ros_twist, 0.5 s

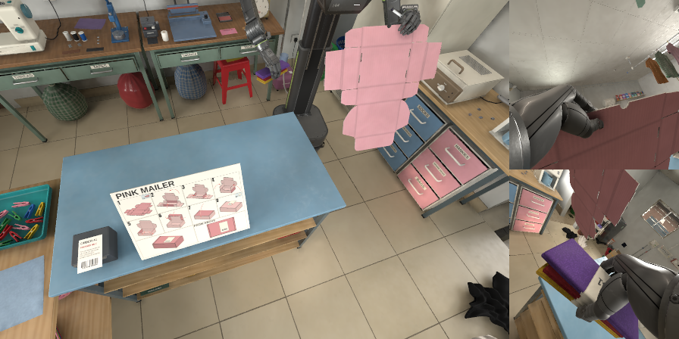R 426 -444 1061, 11 8 -99, 81 57 13, 51, tips 13 4 104, 18 68 106, 4 68 105, -10 68 102, -23 70 92. L 505 51 1290, 61 -67 -42, -57 0 -82, 0, tips 13 -32 104, 18 -43 106, 3 -40 105, -10 -37 102, -23 -40 91. Base. Camera 1395 -745 1777, -52 14 -84, 17 98 6

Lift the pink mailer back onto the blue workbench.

right_twist: {linear: {x: 0.000, y: 0.000, z: 0.000}, angular: {x: 0.00, y: 0.00, z: 0.00}}
right_gripper: {position: 0.036}
right_thumb: {thumb_x: 0.000, thumb_y: 0.000, thumb_z: 0.000}
right_index: {index_x: 0.000, index_y: 0.000, index_z: 0.000}
right_middle: {middle_x: 0.000, middle_y: 0.000, middle_z: 0.000}
right_ring: {ring_x: 0.000, ring_y: 0.000, ring_z: 0.000}
right_little: {little_x: 0.000, little_y: 0.000, little_z: 0.000}
left_twist: {linear: {x: -0.001, y: 0.000, z: 0.000}, angular: {x: 0.00, y: 0.00, z: 0.00}}
left_gripper: {position: 0.000}
left_thumb: {thumb_x: 0.000, thumb_y: 0.000, thumb_z: 0.000}
left_index: {index_x: 0.000, index_y: 0.000, index_z: 0.000}
left_middle: {middle_x: 0.000, middle_y: 0.000, middle_z: 0.000}
left_ring: {ring_x: 0.000, ring_y: 0.000, ring_z: 0.000}
left_little: {little_x: 0.000, little_y: 0.000, little_z: 0.000}
cmd_vel: {linear: {x: 0.007, y: 0.008}, angular: {z: -0.024}}
